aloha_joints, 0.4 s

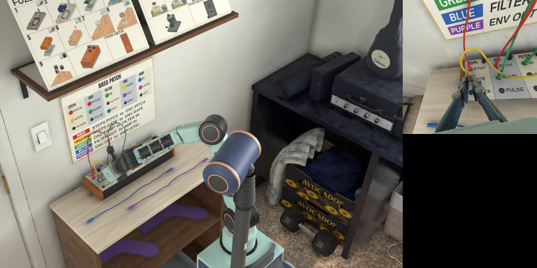R joints 12 24 45 109 -73 27 75, 620 228 83, 67 14 -73, 18 -98 -2, 9. Torso joints 224. Base. Camera -744 1004 1532, 55 -56 -62, -70 -71 1
[0.203, 0.419, 0.790, 1.895, -1.268, 0.468, 1.302, 0.07, 0.224, 0.000, 0.000, 0.000]

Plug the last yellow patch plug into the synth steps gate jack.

[0.199, 0.443, 0.787, 1.890, -1.257, 0.480, 1.283, 0.00, 0.223, 0.000, 0.000, 0.000]
